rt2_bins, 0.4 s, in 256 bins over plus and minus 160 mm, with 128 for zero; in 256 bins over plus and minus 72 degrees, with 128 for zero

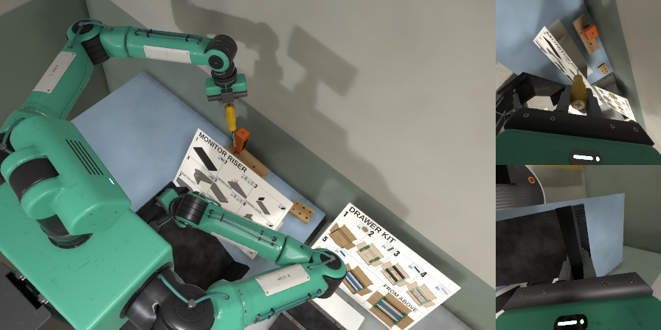R 303 49 270, 1 57 -82, 2 82 57, 16. L 596 55 462, 0 -28 -96, 71 -68 20, 27. Base. Camera 14 -324 1378, 45 22 -86, 63 -77 14

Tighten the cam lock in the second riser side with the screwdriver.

0 128 128 128 128 128 128 255 74 167 161 112 137 144 255 128 128 128
